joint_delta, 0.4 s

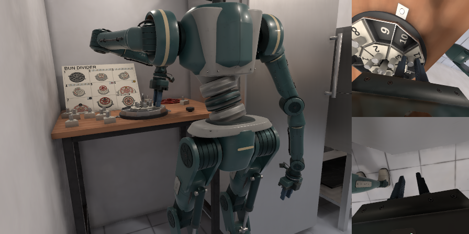R joints -9 29 -57 22 16 15 -138, 77 -428 442, 24 2 -97, 7 -100 0, 30. L joints 95 32 -110 113 -92 83 2, 383 139 938, -4 19 -98, -98 -20 0, 23. Torso joints 440. Base. Camera -743 468 1131, 91 -35 -22, -36 -93 -4

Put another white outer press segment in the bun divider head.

R498502502506501497498500 L554605494534536536503507
